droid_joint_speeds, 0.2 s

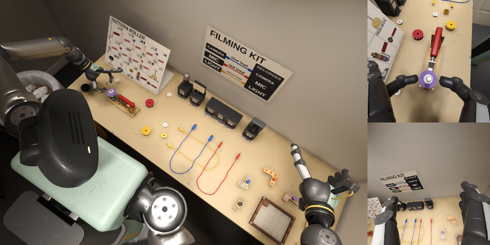R joints 87 133 -58 128 -41 20 -154, 399 -534 601, 92 9 -39, 2 -98 -19, 126, tips 0 -75 145, 23 74 147, 0 74 147, -23 74 147. L joints 87 76 -119 90 -43 33 113, 453 395 140, 8 -60 -80, -100 -9 -3, 39, tips 0 29 129, 23 -101 131, 0 -27 131, -23 -102 129. Torso joints 857. Base. Camera 64 -264 1217, 36 17 -92, 52 -86 4

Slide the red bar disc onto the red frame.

[0.01, 0.02, 0.00, 0.01, 0.00, 0.01, 0.00, 0.00, 0.000, 0.000, 0.000, 0.000, 0.000, 0.000, 0.000, 0.000, 0.000, 0.000, 0.000, 0.000, 0.30, -0.56, -0.02, 0.02, -0.65, -0.24, -0.62, 0.55, 0.000, 0.032, 0.040, 0.000, 0.000, 0.000, 0.000, -0.037, 0.040, 0.000, 0.000, 0.000, 0.000, 0.000, 0.000, 0.00]
